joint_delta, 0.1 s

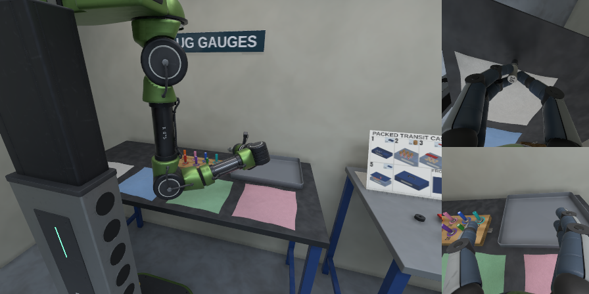R joints 57 -9 116 78 -107 27, 456 -399 180, 93 7 -37, 8 -100 0, 126, tips 0 -75 146, 12 74 147, -12 74 147. L joints 59 -3 113 29 -82 135, 332 535 59, 0 0 -100, 98 19 0, 3, tips 0 10 144, 12 -11 146, -12 -10 146. Torso joints 696. Base. Camera -465 -545 577, 89 26 -38, 28 -96 1

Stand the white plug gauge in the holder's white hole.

Ri500500500 L500505515499483509497t500492497i500507497m500506497 B500500500
